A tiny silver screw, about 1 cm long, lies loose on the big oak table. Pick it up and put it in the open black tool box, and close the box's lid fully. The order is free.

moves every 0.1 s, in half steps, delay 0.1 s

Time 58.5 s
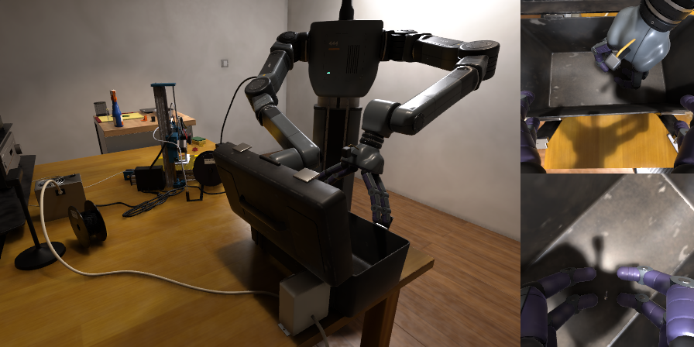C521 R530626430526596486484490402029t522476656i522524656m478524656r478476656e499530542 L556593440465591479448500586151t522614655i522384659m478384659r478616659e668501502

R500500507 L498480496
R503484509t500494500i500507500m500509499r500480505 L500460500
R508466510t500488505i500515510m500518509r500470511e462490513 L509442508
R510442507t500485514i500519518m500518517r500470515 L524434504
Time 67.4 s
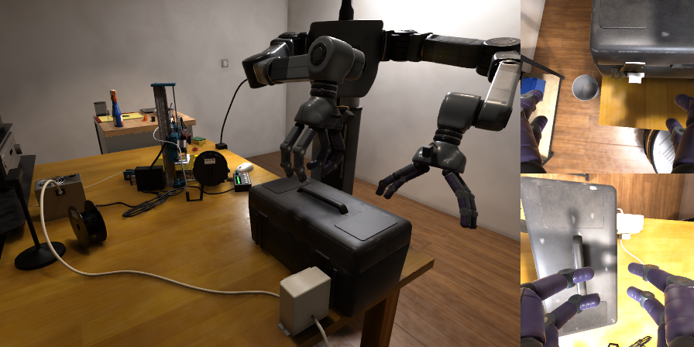C521 R525563419492599485418485444051t522469660i522539673m478538672r478482654e498507532 L597589427469591474442504581151t522610659i522390662m478390662r478610662e693498513

R467550495508498474500t500506496i500493483m500493483 L454524590502500501500
R478560500505498482500i500492488m500492488 L454524590503500502500
R489564502501498491500i500491496m500491496 L455528588503500502500t500501500e502500501
R501558503t500501500i500494499m500494499 L456530584503502502500e495500497
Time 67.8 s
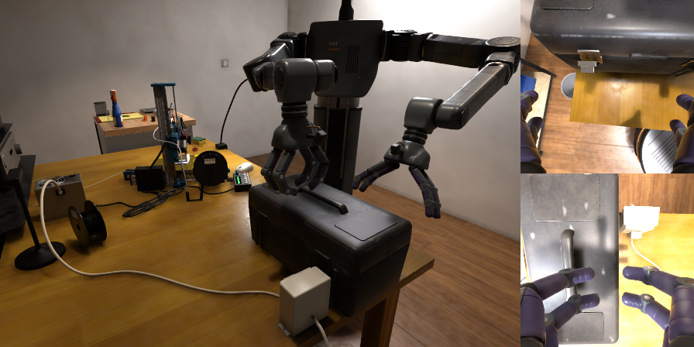C521 R520575419507599491418501442036t522475656i522530656m478529656r478479656e500511533 L587595447468591474441502581151t522611659i522388661m478388661r478612661e695498514

R505548503t500490504i500495500m500495500 L458526566502502504500
R505538503i500495500m500495500 L461524541502502504500
R505528503t500508497i500493497m500493497r500507497 L461516508
R505524503t500521490i500484491m500484491r500517491 L461508483
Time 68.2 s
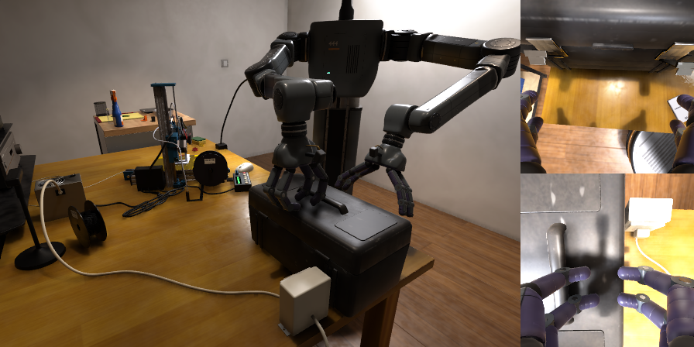C521 R521583419507599490418500442034t522469658i522523656m478522655r478480655e501514533 L578600457466591475442500582151t522612659i522388661m478388661r478612661e691500512

R505522503t500525487i500478486m500478486r500524485 L465502474
R502510501t500515493i500483491m500483492r500516491 L470498477
Rt500492506i500510508m500511509r500485509 L476494482
Rt500488507i500514510m500512509r500480511 L478492486
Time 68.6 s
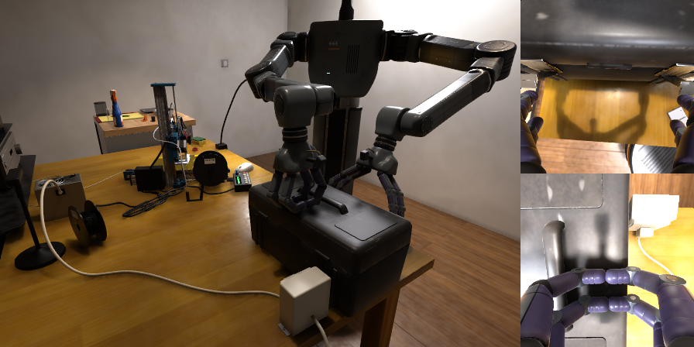C521 R521586420507599490418500442000t522490649i522508648m478509648r478493648e501515534 L571600452466591476442500582151t522612659i522388661m478388661r478612661e684502508

Rt500489506m500513508r500477511 L478494486499500502500
Rt500496502m500511506r500481508 L480498484
Rm500509505r500484507 L481500485t500499500
Ri500501500m500508505r500486507 L480498487
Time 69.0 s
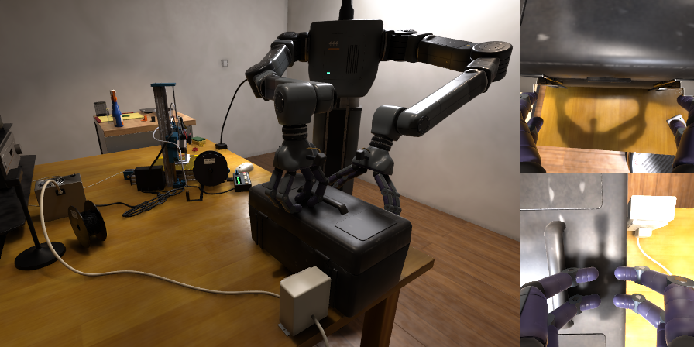C521 R521585420507599490418500442022t522479656i522520656m478519654r478479654e501515533 L567599449465591476442500582151t522612659i522387661m478388661r478612661e680502507

Rm500508505r500487507 L483498486
Rr500487507 L480496484i500501500
Rm500507504 L480494484t502499501
R504516501 Lt503499501
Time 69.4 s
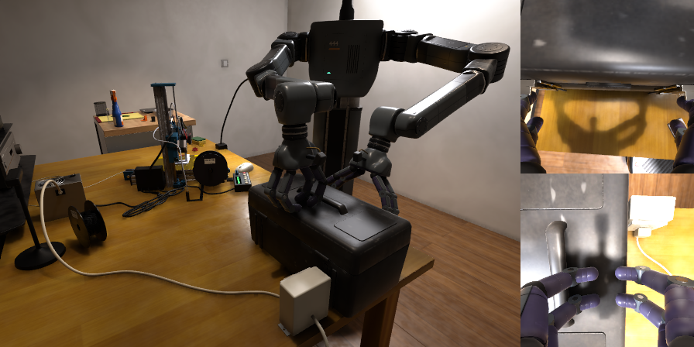C521 R521584420507599490418500442023t522479656i522521656m478522656r478480655e501514533 L565599448465591476442500582151t520612658i522388660m478388661r478612661e678503506

Rr500486507 Lt504499501i500501500
L488492492
Rm500505504 Lt504499501
Rr500485506 L485492490t504499501
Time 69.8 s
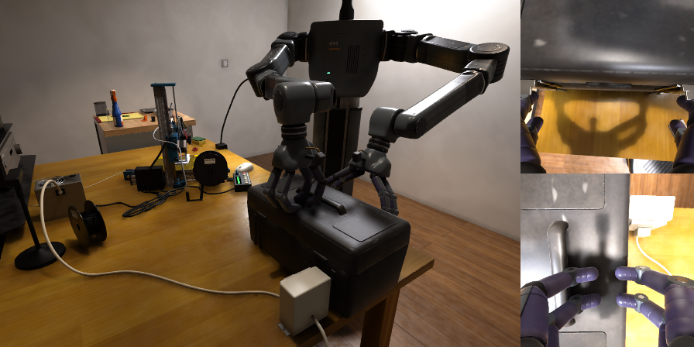C521 R521584420507599491418500442023t522479656i522521656m478523656r478481656e502514533 L565599447465590475443500582151t521612659i522389661m478388661r478612661e678503506

R509518504r500484506
R509520504m500503503 L483490489i500499500
R511522505r500483506 L482490488t504499501i500499499
L483490489i500498499
